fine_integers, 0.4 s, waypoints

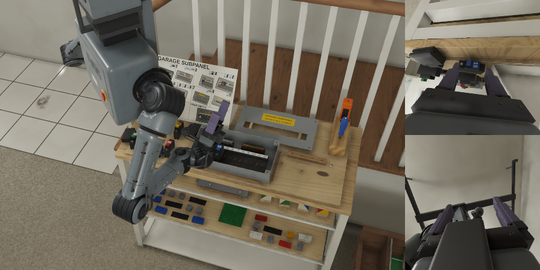R 240 -246 565, 38 0 92, 73 61 -30, 94. L 154 432 56, 29 -65 -70, 91 41 0, 58. Base. Camera -336 -1221 1625, 32 62 -72, 87 -48 -3
23996,-24594,56457,-1824,3647,-8956,9400,15368,43171,5570,13168,20341,-5472,5827,0,0,0

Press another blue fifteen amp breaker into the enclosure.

23994,-24584,56457,-1825,3647,-8956,9400,16348,40999,3182,13181,20361,-5453,5827,0,13,-1
